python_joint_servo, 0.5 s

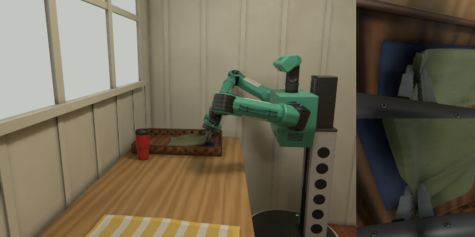R joints 119 37 -125 121 -99 61 -6, 550 -157 78, 34 0 -94, 94 0 34, 8. L joints 105 22 -106 114 78 -75 3, 544 25 76, 34 0 -94, 94 0 34, 8. Torso joints 516. Base. Camera 430 1745 585, 16 -96 -21, -99 -16 -1
right.servo_j([2.080, 0.642, -2.174, 2.112, -1.732, 1.073, -0.103])
right.gripper.move(0.008)
left.servo_j([1.828, 0.391, -1.854, 1.982, 1.355, -1.311, 0.059])
left.gripper.move(0.008)
torso.move(0.516)
base.move(0.000, 0.000, 0.000)

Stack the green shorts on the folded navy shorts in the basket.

right.servo_j([2.043, 0.645, -2.197, 2.173, -1.821, 1.066, -0.014])
right.gripper.move(0.006)
left.servo_j([1.804, 0.383, -1.893, 2.037, 1.300, -1.294, 0.139])
left.gripper.move(0.006)
